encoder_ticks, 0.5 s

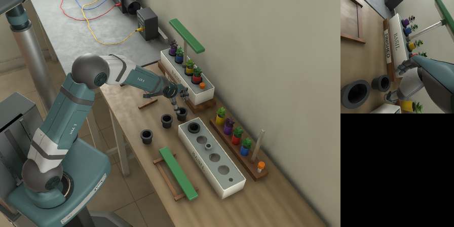R joints -81 37 102 1 -30, 158 613 95, 31 8 -95, -25 97 0, 67, tips 15 6 125, 21 88 126, 4 88 125. Torso joints 666. Base. Camera 661 -203 1154, -37 54 -76, 82 57 0
1123,2469,3205,2054,1711,67,15,6,125,21,88,126,4,88,125,666,0,0,2048

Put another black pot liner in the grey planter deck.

1123,2524,3202,2002,1711,56,15,12,124,21,83,126,4,85,125,667,0,0,2048
